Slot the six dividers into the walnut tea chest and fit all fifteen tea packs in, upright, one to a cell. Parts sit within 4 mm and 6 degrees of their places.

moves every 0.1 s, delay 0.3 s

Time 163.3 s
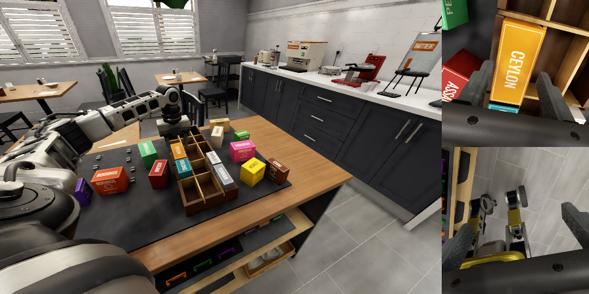C536 R575554253500600500581500441110e619511197 L461593380500600500593500538058e416547324 E535535

L533500489500518500503e515503509
L534501489500518500500
L536501489500518500504
L536501488500518500500
L536502488500518500504
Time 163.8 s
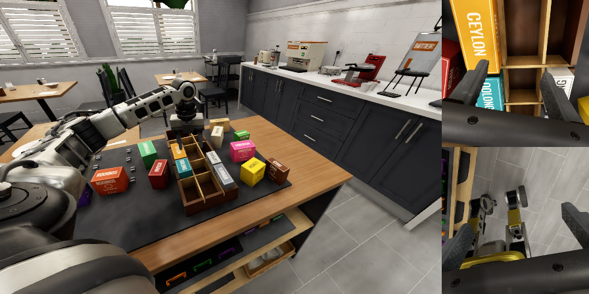C536 R574554253500600500581500441110e619511197 L477589375500600500600500510065e422548328 E535535

L536501489500518500500
L536501489500518500503
L535501488500518500500
L535501488500518500500
L536501489500518500500
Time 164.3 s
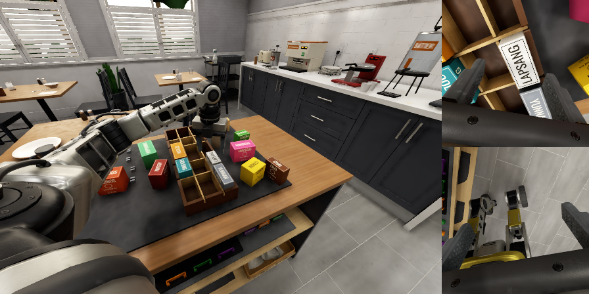C536 R575553253500600500581500441110e619511197 L496589368500600500597500476076e434551332 E535535

L536502489500518500500
L536501489500518499500
L534501489499517499500
L531501490500515500500
L526500491500513500500e521496501
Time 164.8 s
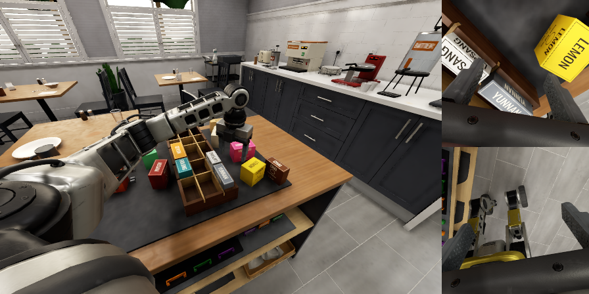C536 R574554253500600500581500441110e619511197 L516590361500600500583500444076e449553335 E535535

L520500493500510500500
L512500496500506500500
L505501499
hold
L500500500500500499500
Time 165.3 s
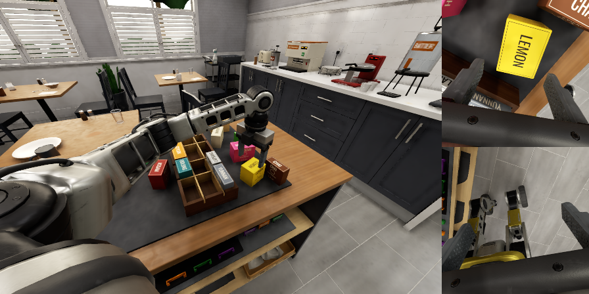C536 R574554253500600500581500441110e619511197 L530590356500600500567500425076e462552336 E535535

hold
hold
L505510505500500500497
L509520509
L508521507500500500497
